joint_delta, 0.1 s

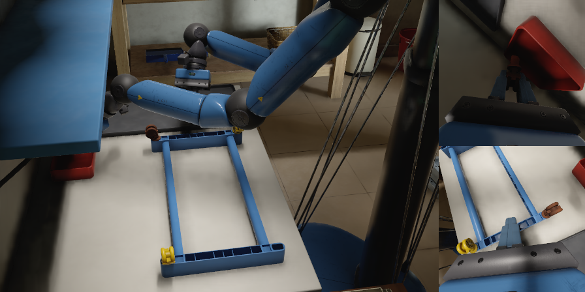R joints -16 14 98 40 -102 110, 476 43 112, -9 63 -77, 99 14 0, 0. L joints -6 29 67 -16 -47 61, 772 191 91, 76 12 -64, -53 69 -49, 25. Torso joints 638. Base. Camera 92 1150 801, 22 -80 -56, -97 -26 0

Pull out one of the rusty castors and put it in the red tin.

R500500500500500500501 L501519420489560515475 B500500500
